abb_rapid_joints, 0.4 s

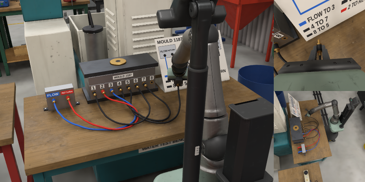R joints -3 14 -14 116 -19 17 32, 577 -120 85, 52 -24 -82, -42 -91 0, 17. Torso joints 417. Camera -698 524 774, 85 -28 -46, -32 -95 -3
MoveAbsJ [-3.4,13.8,-14.0,116.2,-18.9,17.4,31.6], vmax, fine, tool0;
g_MoveTo 16.7;
Set_torso [417.3];

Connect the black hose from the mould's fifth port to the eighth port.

MoveAbsJ [4.4,16.1,0.6,112.6,-10.1,16.6,13.4], vmax, fine, tool0;
g_MoveTo 0.0;
